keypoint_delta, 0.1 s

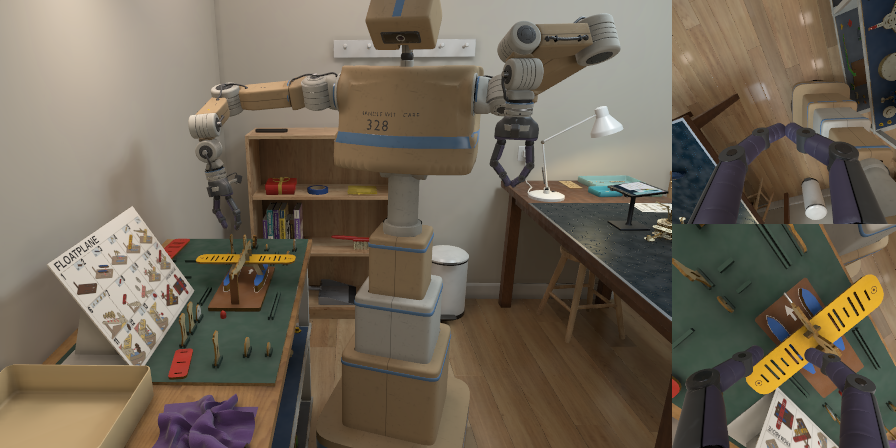R -329 489 1486, 19 98 -1, 73 -15 -67, 43, tips 0 -30 146, 0 30 147. L 401 274 1142, 0 100 0, -94 0 33, 0, tips 0 9 145, 0 -5 146. Base. Camera 667, 0 31 95, 100 1 0

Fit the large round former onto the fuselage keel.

R479525529524496505495498492t500499500i500501499 L500500500495500501504500498t500498499i500504498 B500500500
